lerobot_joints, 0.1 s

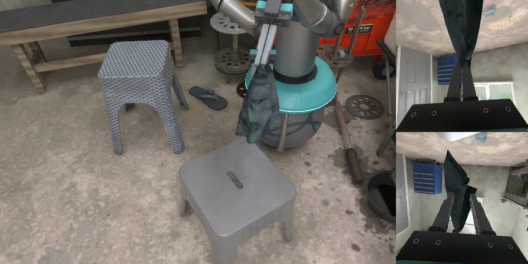R joints 26 29 -95 102 -61 -51 100, 342 81 561, 80 55 -24, -56 83 1, 35. L joints 10 -6 -21 129 -36 -93 25, 451 143 742, 76 30 -57, -37 93 -1, 2. Torso joints 20. Camera 962 473 1158, -45 -51 -73, -69 72 -8
{"right_j1.pos": 25.6, "right_j2.pos": 28.5, "right_j3.pos": -94.6, "right_j4.pos": 102.3, "right_j5.pos": -60.7, "right_j6.pos": -50.8, "right_j7.pos": 100.5, "right_grip.pos": 44, "left_j1.pos": 9.9, "left_j2.pos": -6.1, "left_j3.pos": -20.8, "left_j4.pos": 129.2, "left_j5.pos": -35.5, "left_j6.pos": -92.5, "left_j7.pos": 25.2, "left_grip.pos": 3, "t1.pos": 20.0}

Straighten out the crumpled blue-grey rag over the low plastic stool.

{"right_j1.pos": 25.6, "right_j2.pos": 28.5, "right_j3.pos": -94.6, "right_j4.pos": 102.3, "right_j5.pos": -60.7, "right_j6.pos": -50.8, "right_j7.pos": 100.5, "right_grip.pos": 44, "left_j1.pos": 9.9, "left_j2.pos": -6.1, "left_j3.pos": -20.8, "left_j4.pos": 129.2, "left_j5.pos": -35.6, "left_j6.pos": -92.5, "left_j7.pos": 25.2, "left_grip.pos": 3, "t1.pos": 20.0}
